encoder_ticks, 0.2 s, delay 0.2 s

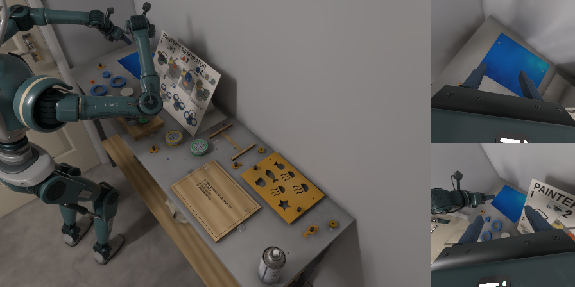R joints 68 49 -40 101 -99 73 17, 569 -187 316, 57 54 -62, 52 -82 -23, 88. L joints 95 9 -103 63 -110 63 63, 673 39 157, 56 1 -83, 2 -100 0, 70. Torso joints 421. Base. Camera -356 -1050 1049, 56 31 -77, 48 -88 0
2820,2601,1593,3197,916,2880,2240,88,3133,2154,873,2764,796,2763,2768,70,421,0,0,2048

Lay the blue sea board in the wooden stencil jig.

2819,2592,1581,3200,886,2872,2262,88,3124,2159,872,2754,790,2742,2751,70,420,0,0,2048
